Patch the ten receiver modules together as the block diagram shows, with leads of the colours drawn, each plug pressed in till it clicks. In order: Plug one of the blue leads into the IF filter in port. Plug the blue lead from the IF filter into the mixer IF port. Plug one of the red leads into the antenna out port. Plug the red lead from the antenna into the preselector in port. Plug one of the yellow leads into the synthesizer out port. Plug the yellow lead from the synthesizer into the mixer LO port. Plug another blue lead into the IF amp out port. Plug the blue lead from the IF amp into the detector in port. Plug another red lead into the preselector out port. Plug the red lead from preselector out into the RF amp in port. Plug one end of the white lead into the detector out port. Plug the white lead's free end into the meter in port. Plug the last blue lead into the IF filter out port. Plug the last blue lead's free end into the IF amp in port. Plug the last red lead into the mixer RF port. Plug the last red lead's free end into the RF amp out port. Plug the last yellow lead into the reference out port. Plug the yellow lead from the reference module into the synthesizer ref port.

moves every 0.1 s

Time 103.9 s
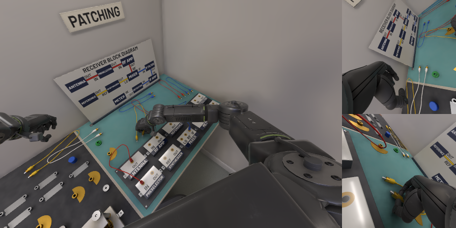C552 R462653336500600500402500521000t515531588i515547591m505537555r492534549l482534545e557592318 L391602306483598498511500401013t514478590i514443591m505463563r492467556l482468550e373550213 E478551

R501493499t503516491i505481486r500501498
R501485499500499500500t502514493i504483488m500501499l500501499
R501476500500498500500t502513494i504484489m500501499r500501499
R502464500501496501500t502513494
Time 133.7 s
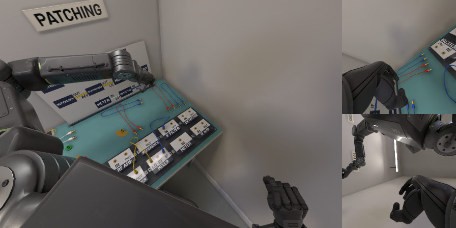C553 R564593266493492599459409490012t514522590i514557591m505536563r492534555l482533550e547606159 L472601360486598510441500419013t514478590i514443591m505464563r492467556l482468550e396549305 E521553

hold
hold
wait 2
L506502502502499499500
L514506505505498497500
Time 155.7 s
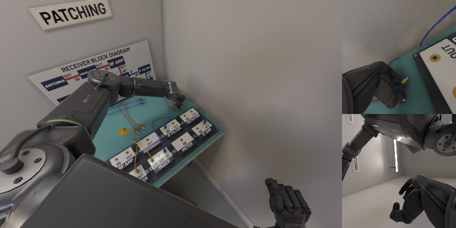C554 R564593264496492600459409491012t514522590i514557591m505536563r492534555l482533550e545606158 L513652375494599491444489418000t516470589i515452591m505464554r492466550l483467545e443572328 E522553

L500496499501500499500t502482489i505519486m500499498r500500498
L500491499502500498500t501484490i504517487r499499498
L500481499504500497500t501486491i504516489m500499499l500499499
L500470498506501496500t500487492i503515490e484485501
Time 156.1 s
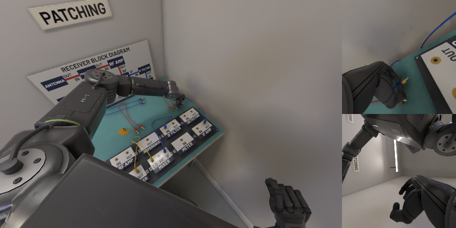C554 R564593264496492600459409491012t514522590i514557591m505536563r492534555l482533550e545606158 L513648375496600494444493418000t515470590i515452591m505463553r491465548l482466543e442571327 E522553

L502457498508504495500t500488493i503514490r500499499
L503447497512507494500i503514491l500499500
L504438496523510489500t501489494r500499499
L505432495533511485500i503513491
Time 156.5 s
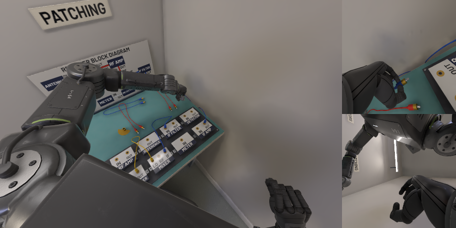C554 R564593264496492600459409491012t514522590i514557591m505536563r492534555l482533550e545606158 L514631375505599511438512423001t515471590i515452591m505463553r492464547l482465543e433565327 E522553

L504428495530513486500i503513491
L504425497521514490500e471478492
L502424500510515495500e480460496
L500427501505515499500
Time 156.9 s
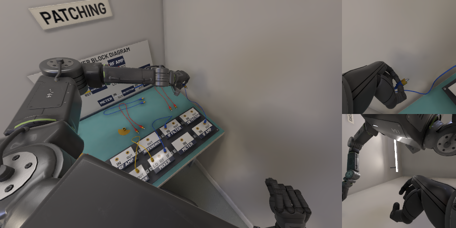C554 R564593264496492600458409491012t514522590i514557591m505536563r492534555l482533550e546606158 L516610376518593532431535437001t515471590i515452591m505463553r491464547l482465543e423559324 E522553

L498436500503514502500
L497450497503512506500
L499475491506510512500
L501500485508509518500
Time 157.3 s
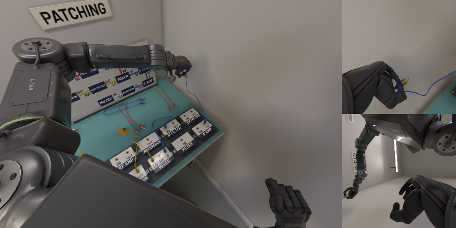C554 R564593264496492600459409491012t514522590i514557591m505536563r492534555l482533550e545606158 L515592375516593534419532451001t515471590i515452591m505463553r491464547l482465543e420547323 E522553

L505527479512508525500
L507547475515507530500e528506512
L507560471521506531500e535516514
L507564469526507528500e536525514
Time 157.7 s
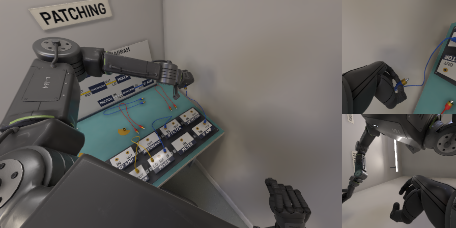C554 R564593264496492600459409491012t514522590i514557591m505536563r492534555l482533550e545606158 L516608368489586550408511462001t515471590i515452591m505463553r491464547l482465543e427548326 E522553

L506563468529508523500
L506559469528508518500
L505551474523507513500t500489494
L503542480518505509500e524533501
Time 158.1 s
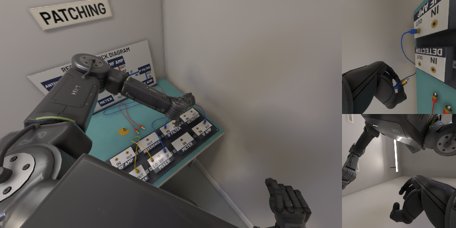C554 R564593264496492600459409491012t514522590i514557591m505536563r492534555l482533550e545606158 L518624360479566572404502471001t515471590i515452591m505463553r491464547l482465543e438560329 E522553

L502530488511503505500e517522500
L500519493
L500510497502501501500
hold
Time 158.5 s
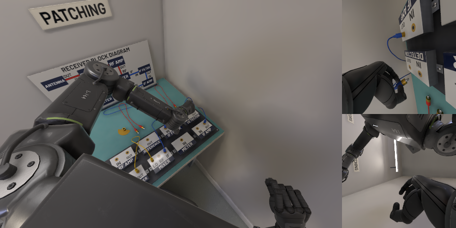C554 R564593264496492600459409491012t514522590i514557591m505536563r492534555l482533550e545606158 L518632357479557579404500474001t515471590i515452591m505463553r491464547l482465543e442566329 E522553

L500502499
hold
hold
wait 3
L500506501
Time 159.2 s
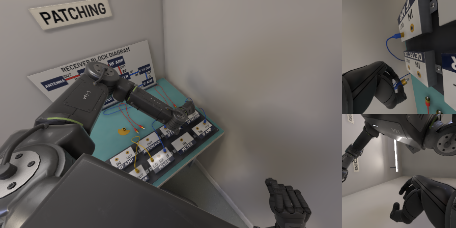C554 R564593264496492600459409491012t514522590i514557591m505536563r492534555l482533550e545606158 L518633357479557579403500474001t515471590i515452591m505463553r491464547l482465543e442566329 E522553

L500513503
L500516502
L500513500
L500510498
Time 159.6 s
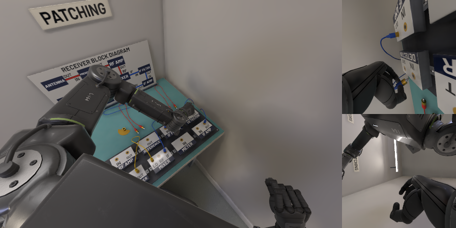C554 R564593264496492600459409491012t514522590i514557591m505536563r492534555l482533550e545606158 L518637358479557579403500474001t515471590i515452591m505463553r491464547l482465543e443569328 E522553

L500507497
L500505497
L499503497
L498503498
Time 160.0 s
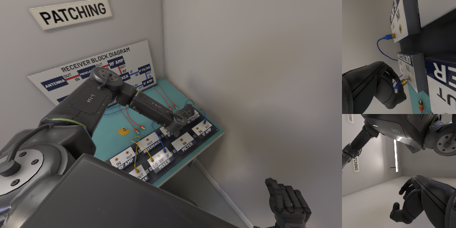C554 R564593264496492600459409491012t514522590i514557591m505536563r492534555l482533550e545606158 L518639358479557579403500474001t515471590i515452591m505463553r491464547l482465543e444571328 E522553

L498503497
L498502496
L499500494
L499499493
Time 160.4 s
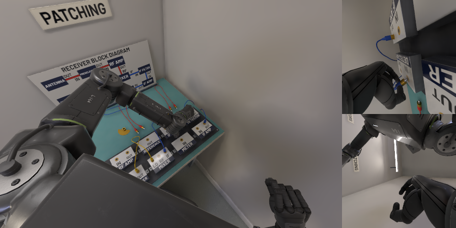C554 R564593264496492600459409491012t514522590i514557591m505536563r492534555l482533550e545606158 L518640357479557579403500474002t514471590i515452591m505463553r491464547l482465543e444571328 E522553

L500499492
L500499491
L500500491
L500500491
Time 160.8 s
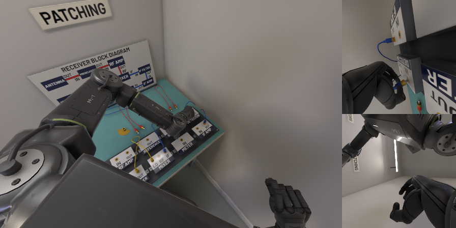C554 R564593264496492600459409491012t514522590i514557591m505536563r492534555l482533550e545606158 L518639354479557579403500474001t513471590i515452591m505463553r491464547l482465543e444572328 E522553

L500501492e504498501
Le504498501
Lt503490496
hold
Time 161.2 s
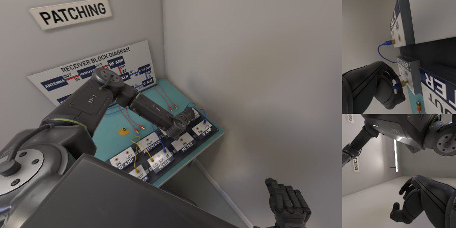C554 R564593264496492600459409491012t514522590i514557591m505536563r492534555l482533550e545606158 L518639353479557579403500474002t513471590i515452591m505463553r491464547l482465543e445571328 E522553

hold
hold
L498502497500500498500t504481489i505519484m500500501r500500501
L498504497501500496500t506472479i507525474
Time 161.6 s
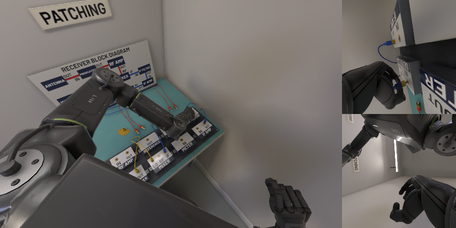C554 R564593264496492600459409491012t514522590i514557591m505536563r492534555l482533550e545606158 L518639353479557579403501474002t513471590i515452591m505463553r492464547l482465543e445571328 E522553

L497505496501500495500t506472478i507525473
L496507497501500495500t507470477i508527472r500499499
L497508497i508528471m500500499
L498508498t508473478i508529470e494511496
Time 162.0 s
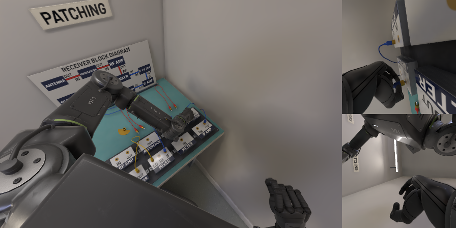C553 R564593264496492600459409491012t514522590i514557591m505536563r492534555l482533550e545606159 L518641353482557580404507474000t511467589i515449592m505463553r492464547l482465543e443573327 E522553

L498508498t509475479i509531469e494513495
L498508498t510475477i509532472e493513495
hold
L498508499
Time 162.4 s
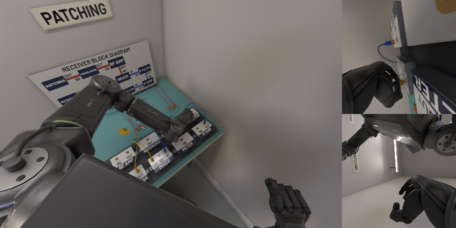C553 R564593264496492600459409491012t514522590i514557591m505536563r492534555l482533550e545606159 L518641353482557580404507474000t510465588i515447592m505463553r492464547l482465543e441576327 E522553

hold
hold
hold
L499500499
L499497500500500500500t509477480i508531473
